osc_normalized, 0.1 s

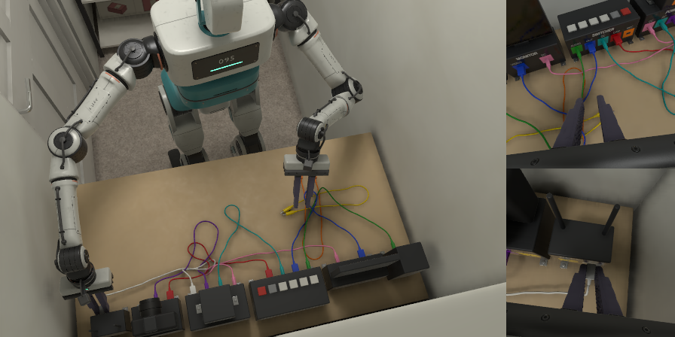R 635 -568 871, 40 -6 -92, -16 -99 0, 16. L 562 95 941, 53 -20 -82, -35 -94 0, 25. Base. Camera 867 -265 2255, -33 18 -93, 37 93 5

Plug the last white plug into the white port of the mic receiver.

[0.000, 0.000, 0.000, 0.000, 0.000, 0.000, 0.52, 0.000, 0.000, 0.000, 0.000, 0.000, 0.000, 0.61, 0.000, 0.000, 0.000]
